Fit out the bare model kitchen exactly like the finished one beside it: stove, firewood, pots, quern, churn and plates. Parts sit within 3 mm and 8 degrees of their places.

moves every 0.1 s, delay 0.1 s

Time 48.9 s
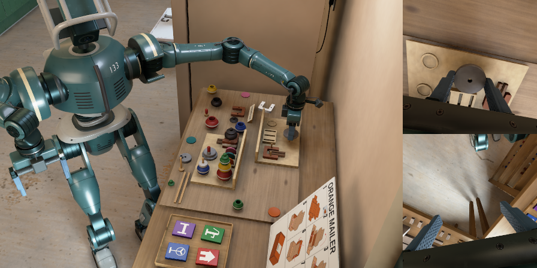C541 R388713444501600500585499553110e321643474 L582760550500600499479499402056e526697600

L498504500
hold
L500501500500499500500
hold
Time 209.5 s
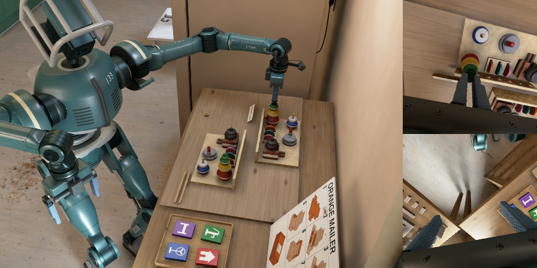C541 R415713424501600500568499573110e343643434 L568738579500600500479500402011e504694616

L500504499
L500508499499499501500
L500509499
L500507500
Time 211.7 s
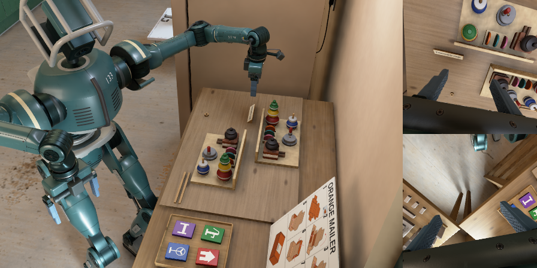C541 R415713424501600500568499573110e343643434 L539724578500600500480500402080e492693631

L476493499
L488496500
L496499500
hold
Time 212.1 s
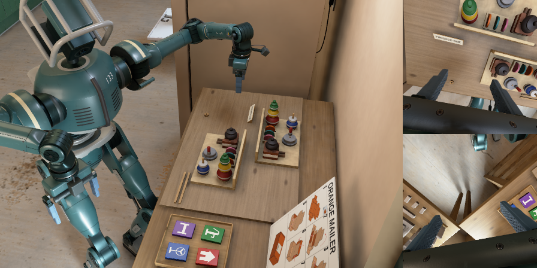C541 R415713424501600500568499573110e343643434 L533722577500600500480499402080e489693633

hold
hold
hold
hold
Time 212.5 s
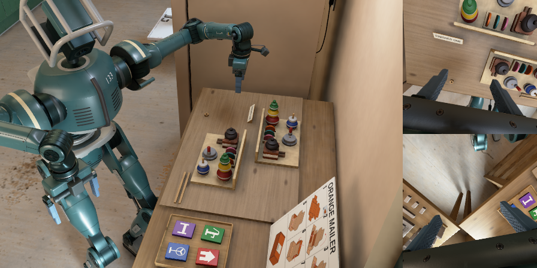C541 R415713424501600500568499573110e343643434 L533722577499600499480499402080e490693633

hold
hold
hold
hold
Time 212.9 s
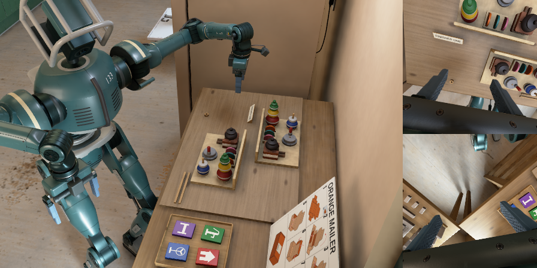C541 R415713424501600500568499573110e343643434 L533722577499600499480499402080e490693633

hold
hold
hold
hold
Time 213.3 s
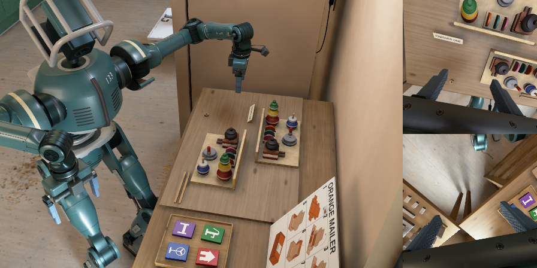C541 R415713424501600500568499573110e343643434 L533722577499600499480499402080e490693633

done
